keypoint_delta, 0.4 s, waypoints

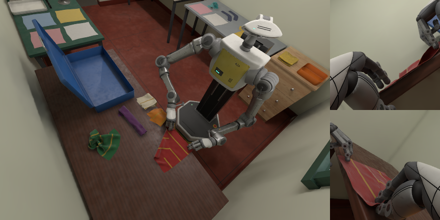R 175 971 462, -4 88 -47, -7 -47 -88, 0, tips 17 40 135, 27 54 136, 8 54 136, -11 47 61. L 325 1003 334, -77 56 -30, 53 83 20, 42, tips 14 -22 134, 26 -79 135, 7 -80 135, -11 -43 71. Base. Camera 1776, 12 84 53, 99 -14 0

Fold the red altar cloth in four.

R500500500t502518494i497491497m498491496r500499500 L496501498497494498503501501t500498500i500502500m500501500r500500501
